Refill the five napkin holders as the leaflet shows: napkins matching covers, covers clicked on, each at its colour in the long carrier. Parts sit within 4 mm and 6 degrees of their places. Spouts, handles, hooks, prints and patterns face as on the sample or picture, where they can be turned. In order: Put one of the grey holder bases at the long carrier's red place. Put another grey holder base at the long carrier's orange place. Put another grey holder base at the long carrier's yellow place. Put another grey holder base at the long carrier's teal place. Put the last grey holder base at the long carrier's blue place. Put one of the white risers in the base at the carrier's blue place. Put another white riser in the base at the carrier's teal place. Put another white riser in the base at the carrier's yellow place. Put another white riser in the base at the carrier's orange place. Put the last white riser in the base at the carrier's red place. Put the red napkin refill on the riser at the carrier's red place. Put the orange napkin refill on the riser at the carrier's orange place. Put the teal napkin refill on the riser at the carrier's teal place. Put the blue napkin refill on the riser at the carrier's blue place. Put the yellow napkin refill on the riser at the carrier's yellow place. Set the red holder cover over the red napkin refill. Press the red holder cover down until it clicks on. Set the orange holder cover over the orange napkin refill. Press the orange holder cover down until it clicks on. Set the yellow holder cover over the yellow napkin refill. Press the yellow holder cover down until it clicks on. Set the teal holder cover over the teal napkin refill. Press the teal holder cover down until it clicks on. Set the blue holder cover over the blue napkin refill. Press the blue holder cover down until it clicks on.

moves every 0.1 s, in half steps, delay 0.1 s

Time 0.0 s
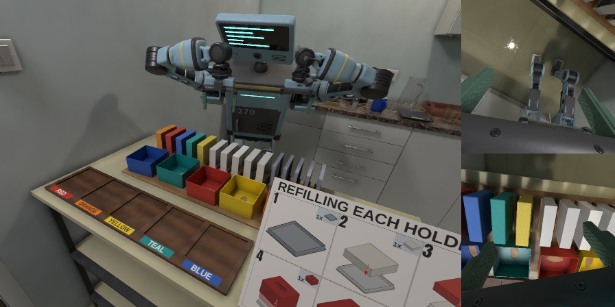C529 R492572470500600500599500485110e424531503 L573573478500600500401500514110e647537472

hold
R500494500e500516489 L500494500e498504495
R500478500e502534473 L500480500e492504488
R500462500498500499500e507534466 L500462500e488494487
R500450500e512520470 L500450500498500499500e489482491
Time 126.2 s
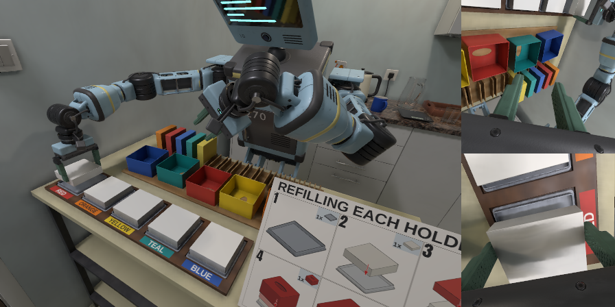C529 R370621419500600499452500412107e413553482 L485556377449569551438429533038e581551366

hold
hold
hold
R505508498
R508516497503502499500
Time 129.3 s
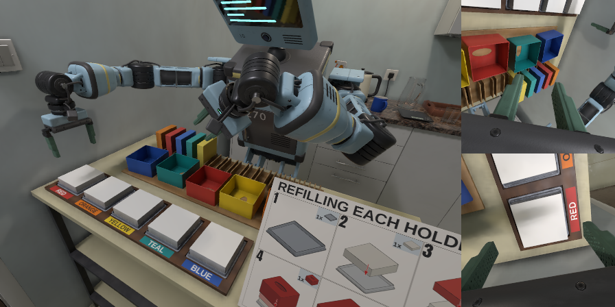C529 R372595418500600500452500412110e412543483 L485556377449569551438429533038e581551366

B493509500
B489515500
B485521500
B481527500
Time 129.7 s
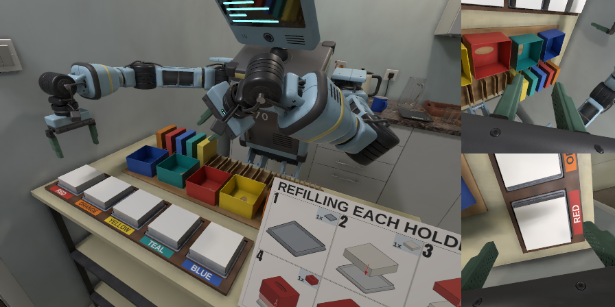C529 R375596418500600500452500412110e416543484 L489557378449569551438429533038e585551366

B478531500
B476533501
B474534501
B474535500
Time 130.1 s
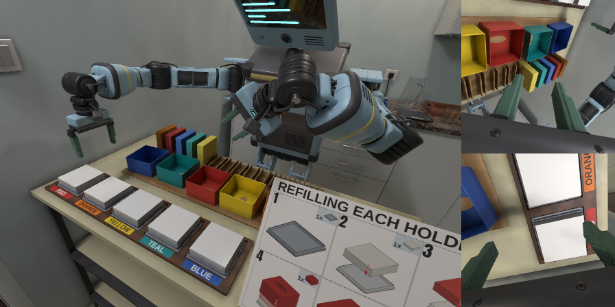C529 R391595420500600500452500412110e432543486 L505556379449569551438429533038e600551368

B475535500
B476533500
B478530501
B482526500
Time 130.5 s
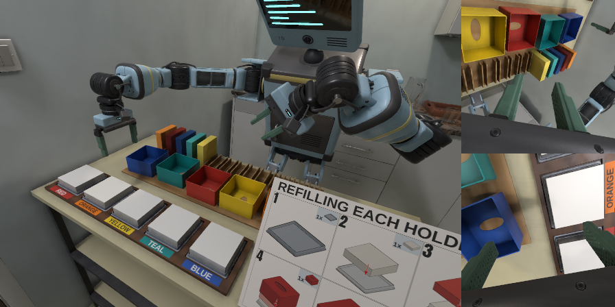C529 R410595423500600500452500412110e450543488 L523556382449569551438429533038e619551371

B485521500
B489515500
B493509500
hold
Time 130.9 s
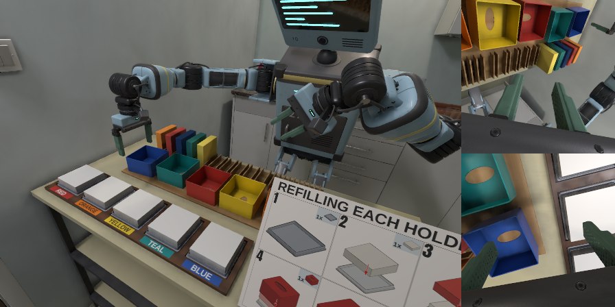C529 R421595424500600500452500412110e462543490 L535556384449569551438429533038e630551373

hold
hold
hold
hold
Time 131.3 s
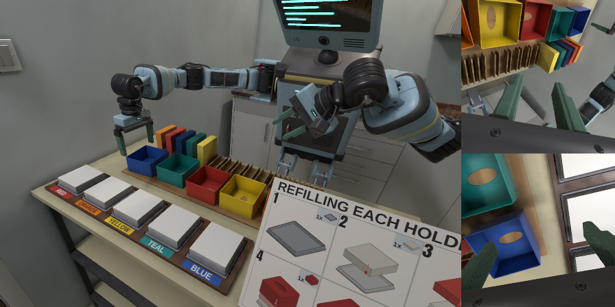C529 R422595424500600500452500412110e462543490 L535556384449569551438429533038e631551373

hold
hold
R501498507498506499500
R506496517496512499500
